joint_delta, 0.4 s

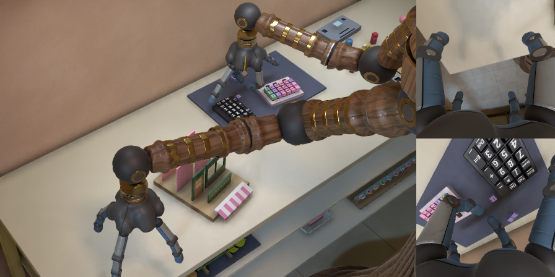R joints 49 21 -45 83 12 -99 23, 633 -416 55, -3 -5 -100, 89 -46 0, 18, tips 0 -19 163, 146 0 157, 0 19 163, -144 0 160. L joints -43 45 87 98 -45 -98 39, 630 358 157, 0 0 -100, 0 -100 0, 195, tips 0 110 179, 110 0 179, 0 -110 179, -110 0 179. Torso joints 532. Base. Camera 151 1156 1469, 25 -65 -72, -92 -39 3

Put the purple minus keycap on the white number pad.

R492500494491528524539499t500500500i500500501m500500500r497500497 L500500500501500499500500 B500500500
